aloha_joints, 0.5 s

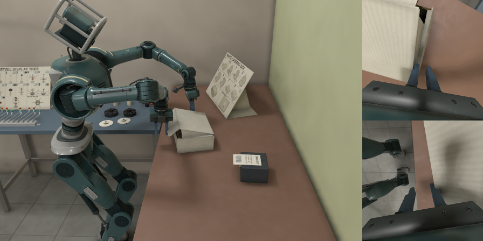R joints 100 16 -116 105 -83 66 -10, 372 -29 73, -5 -1 -100, 99 9 -5, 38. L joints 95 33 -110 82 -81 66 -129, 543 163 91, 7 -12 -99, -8 99 -13, 18. Torso joints 388. Base. Camera 438 -1431 872, 2 88 -47, 100 -5 -4
[1.653, 0.584, -1.919, 1.425, -1.416, 1.148, -2.258, 0.16, 1.743, 0.279, -2.030, 1.840, -1.449, 1.148, -0.180, 0.34, 0.388, 0.000, 0.000, 0.000]

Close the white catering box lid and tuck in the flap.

[1.627, 0.569, -1.939, 1.409, -1.438, 1.129, -2.251, 0.17, 1.747, 0.253, -2.003, 1.678, -1.377, 1.189, -0.328, 0.36, 0.387, 0.000, 0.000, 0.001]
